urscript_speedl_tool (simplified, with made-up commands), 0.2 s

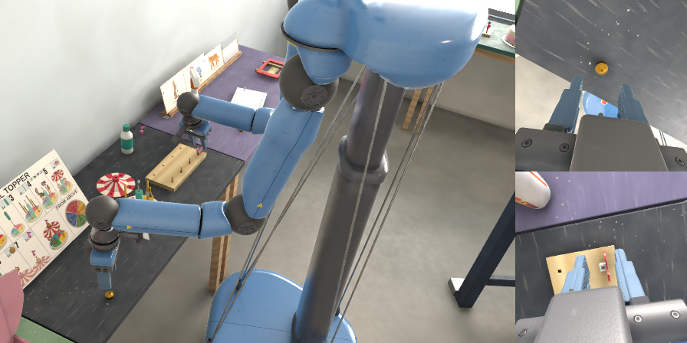R -75 1075 1480, 17 91 37, 91 -1 -40, 34. L -251 1049 845, -2 100 3, 0 -3 100, 46. Base. Camera 1141, 7 62 78, 99 -12 0

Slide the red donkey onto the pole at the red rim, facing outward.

right: speedl(in_tool([-0.018, 0.000, 0.039, 0.05, 0.01, 0.03]), a=5)
right: rq_move(236)
left: speedl(in_tool([0.000, 0.000, 0.000, 0.00, 0.00, 0.00]), a=5)
left: rq_move(131)
set_base([0.000, 0.000, 0.00])
